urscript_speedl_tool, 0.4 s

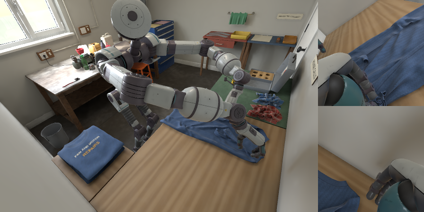R 403 694 455, 0 100 1, 80 0 -60, 40, tips 21 28 153, 30 88 155, 6 89 155. L 431 743 803, 0 100 0, 54 0 84, 0, tips 22 -50 151, 29 -70 153, 6 -71 153. Base. Camera 797, -5 63 77, 100 8 0

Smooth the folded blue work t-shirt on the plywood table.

speedl(in_tool([0.002, 0.001, 0.000, 0.00, 0.00, 0.00]), a=5) # right
rq_move(170) # right
set_thumb([0.000, 0.000, 0.000]) # right
set_index([0.000, 0.000, 0.000]) # right
set_middle([0.000, 0.000, 0.000]) # right
speedl(in_tool([-0.034, -0.128, -0.041, 0.02, 0.01, -0.48]), a=5) # left
rq_move(255) # left
set_thumb([0.000, 0.000, 0.000]) # left
set_index([0.000, 0.000, 0.000]) # left
set_middle([0.000, 0.003, -0.002]) # left
set_base([0.000, 0.000, 0.000])
